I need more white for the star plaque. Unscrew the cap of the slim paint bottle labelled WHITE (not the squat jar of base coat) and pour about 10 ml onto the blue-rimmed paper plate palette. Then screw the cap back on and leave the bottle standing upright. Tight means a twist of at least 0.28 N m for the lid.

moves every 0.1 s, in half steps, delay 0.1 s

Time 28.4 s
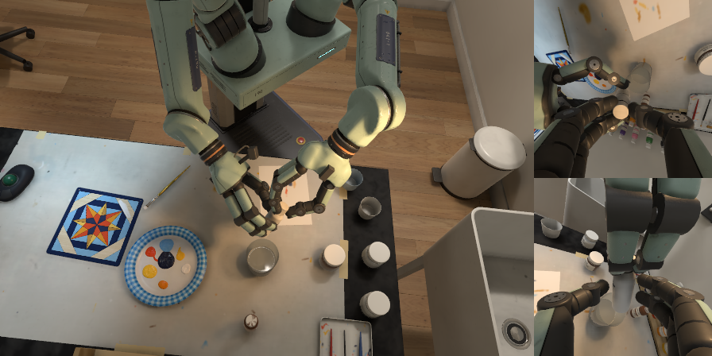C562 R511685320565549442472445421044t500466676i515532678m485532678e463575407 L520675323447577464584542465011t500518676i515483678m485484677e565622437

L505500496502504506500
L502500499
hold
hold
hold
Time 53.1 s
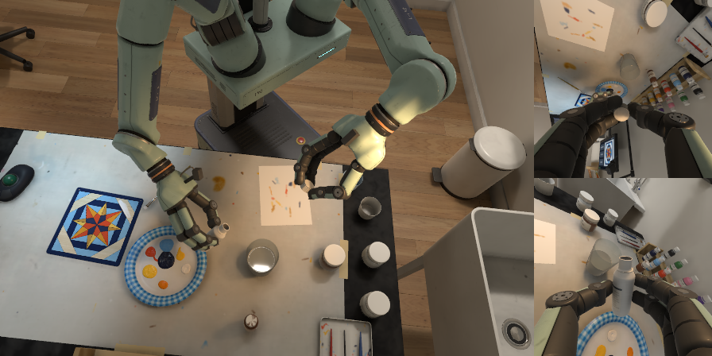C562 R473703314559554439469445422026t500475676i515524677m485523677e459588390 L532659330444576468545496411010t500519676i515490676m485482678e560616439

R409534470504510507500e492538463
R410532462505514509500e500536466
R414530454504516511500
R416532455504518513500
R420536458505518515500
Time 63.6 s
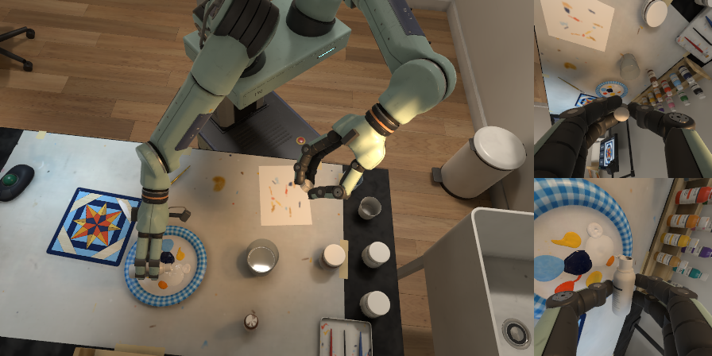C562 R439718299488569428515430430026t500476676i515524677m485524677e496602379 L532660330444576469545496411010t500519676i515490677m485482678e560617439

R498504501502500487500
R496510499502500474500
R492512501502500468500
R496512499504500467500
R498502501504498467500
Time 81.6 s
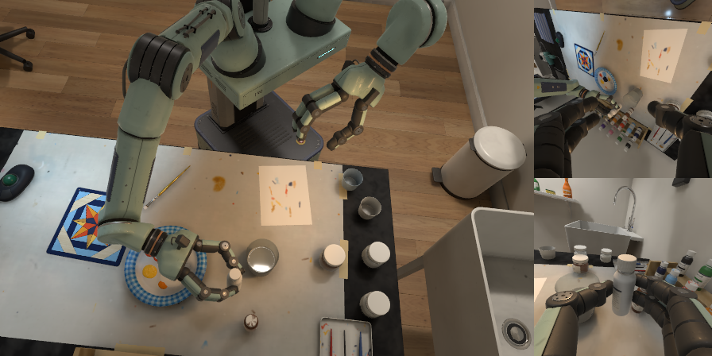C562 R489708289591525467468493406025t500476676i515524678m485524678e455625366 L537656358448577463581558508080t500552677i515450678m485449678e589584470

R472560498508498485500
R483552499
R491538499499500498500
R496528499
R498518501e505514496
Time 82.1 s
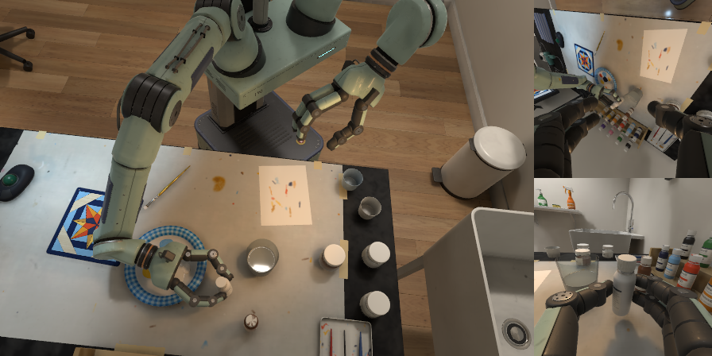C562 R484720289593520470469498405025t500476676i515524678m485524678e449641362 L537656358448577463581558508080t500552677i515450678m485449678e588584470

hold
hold
R500498500
hold
R502506499502500506500
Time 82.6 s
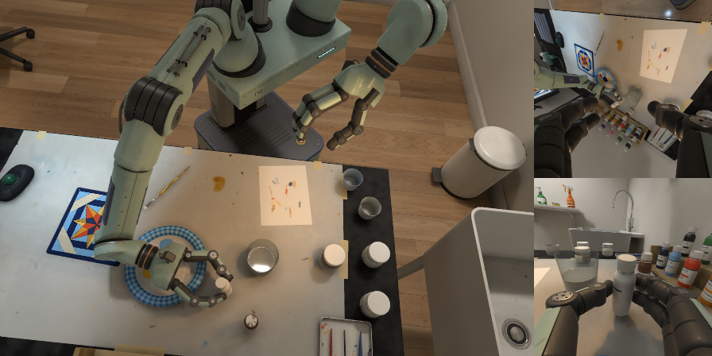C562 R484721289593520469469498405025t500476676i515524678m485524678e450642362 L537656358448577463581558508080t500552677i515450678m485449678e588584470

R502512499502500512500
R502514499500500513500
R503512501
R501508502
R500504500
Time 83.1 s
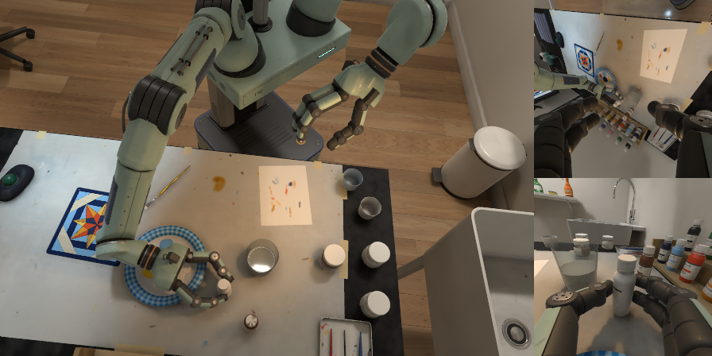C562 R484725289591527470469497405025t500476676i515524678m485524678e452641362 L537656358448577463581558508080t500552677i515450678m485449678e588584470

R500502500
hold
hold
Rt500521492i500484495m500484495
Rt500505498i500496499m500496499
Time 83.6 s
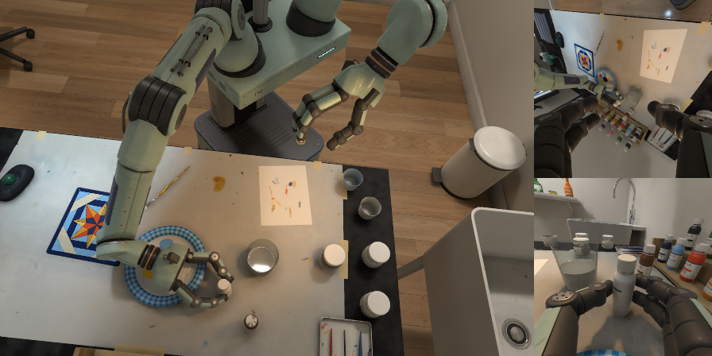C562 R484725289591527469469496405026t500476676i515524678m485524678e452641362 L537656358448577463581558508080t500552677i515450678m485449678e588584470

Rt500499500i500501500m500501500
hold
hold
Rt500500499i500500499m500500499
Rt500497500i500503500m500503500
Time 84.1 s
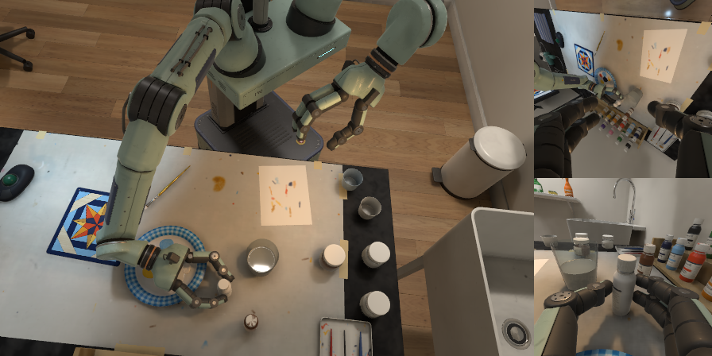C562 R484725289591527469469496405031t500473676i515527678m485526678e452641362 L537656358448577463581558508080t500552677i515450678m485449678e588584470

Rt500492500i500508500m500508500
Rt500487500i500511500m500511500
Rt500487500i500511500m500512500
Rt500489500i500511500m500511500
Rt500490500i500511500m500511500
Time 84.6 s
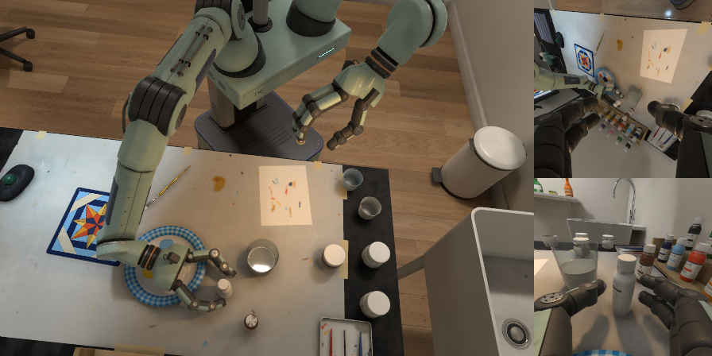C562 R484725289591527470469496405059t500458676i515540678m485540678e452641362 L537656358448577463581558508080t500552677i515450678m485449678e588584470

Rt500490500i500511500m500511500
hold
hold
Rt500498501
hold
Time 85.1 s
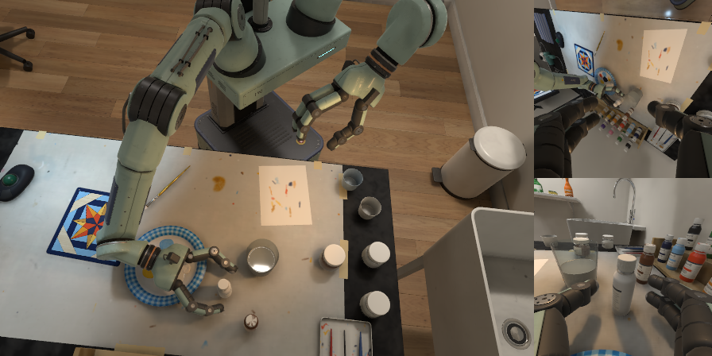C562 R484725289591527470469496405079t500448676i515550678m485550678e452641362 L537656358448577463581558508080t500552677i515450678m485449678e588584470

hold
hold
hold
R496498501
R487496504
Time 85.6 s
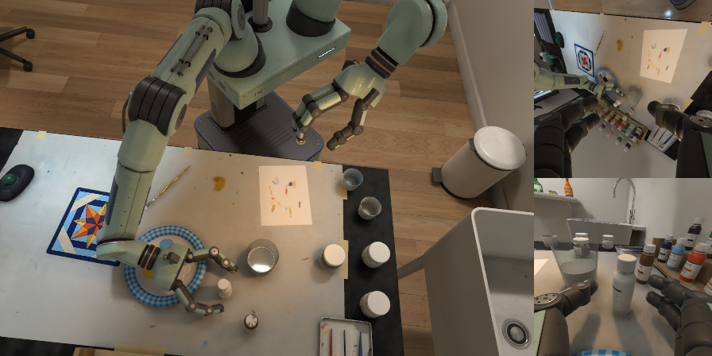C562 R484725289591527470469496405080t500448677i515550678m485550678e452641362 L537656358448577463581558508080t500552677i515450678m485449678e588584470

R475492508
R462488514
R451480518
R442466521
R441448519
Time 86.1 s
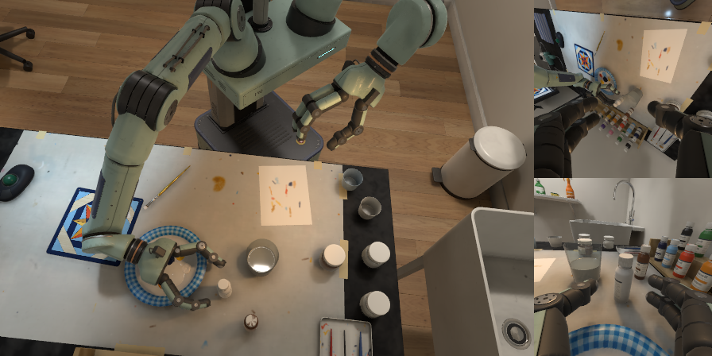C562 R473720293591527469469496405080t500448677i515550678m485550678e446638364 L537656358448577463581558508080t500552677i515450678m485449678e588584470

R450432516
R464426513e490450520
R476426510e497452518
R483434505
R485444505
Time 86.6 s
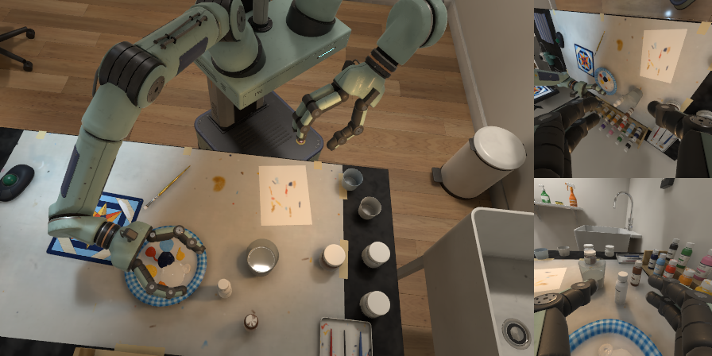C562 R464702296591527469469496405080t500448677i515550678m485550678e442625370 L537656358448577463581558508080t500552677i515450678m485449678e588584470

R489454504
R492462502
R494474502
R496488501
hold
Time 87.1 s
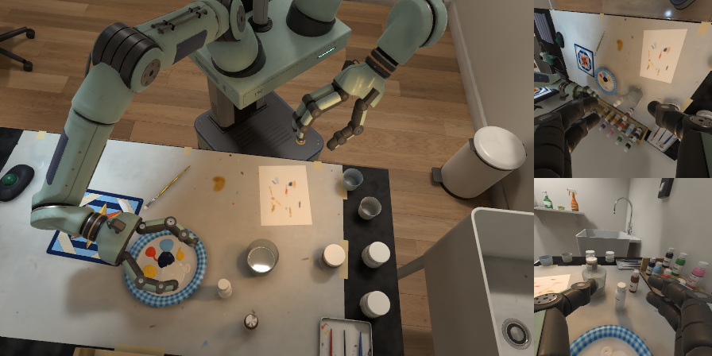C562 R462693297591527469469496405080t500448677i515550678m485550678e442620372 L537656358448577463581558508080t500552677i515450678m485449678e588584470

hold
hold
hold
hold
hold
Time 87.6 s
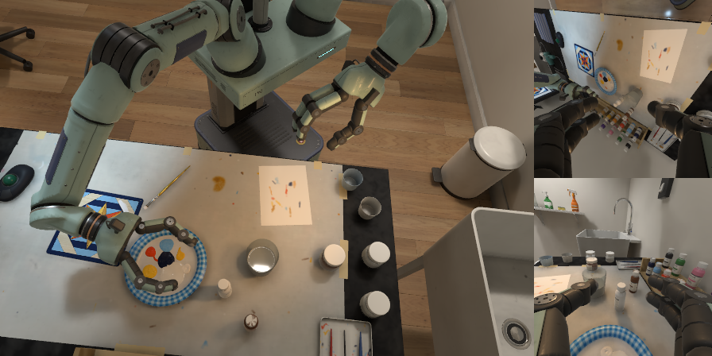C562 R462693297591527470469496405080t500448677i515550678m485550678e441620372 L537656358448577463581558508080t500552677i515450678m485449678e588584470

hold
hold
hold
hold
hold
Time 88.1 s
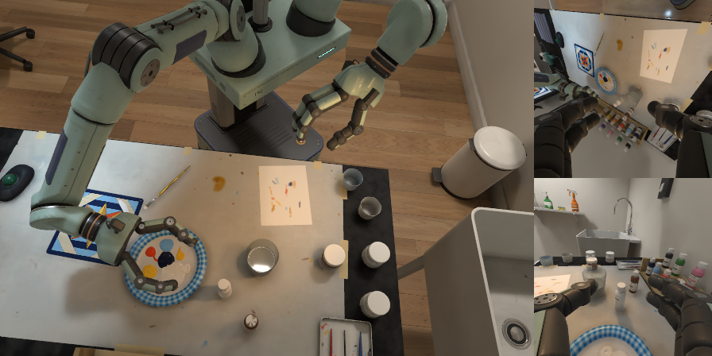C562 R462693297591527469469496405080t500448677i515550678m485550678e441620372 L537656358448577463581558508080t500552677i515450678m485449678e588584470

hold
hold
hold
hold
hold
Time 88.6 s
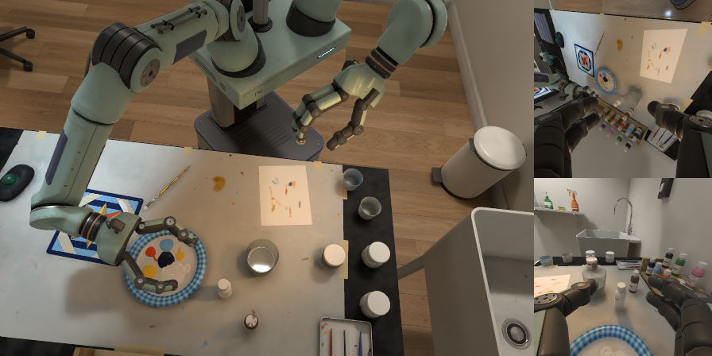C562 R462693297591527470469496405080t500448677i515550678m485550678e441620372 L537656358448577463581558508080t500552677i515450678m485449678e588584470

done
